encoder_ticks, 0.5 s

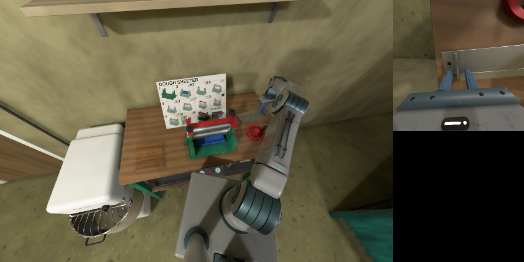R joints 19 73 14 44 -16 65 -38, 739 -175 23, -2 -1 -100, -50 87 0, 30. Torso joints 586. Base. Head 11 56. Camera -7 164 735, 54 11 -83, 20 -98 0
2267,2875,2209,2551,1867,2790,1619,30,586,0,0,2048,2177,2689

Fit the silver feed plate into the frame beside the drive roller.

2267,2881,2208,2551,1866,2782,1619,30,586,0,0,2048,2177,2689
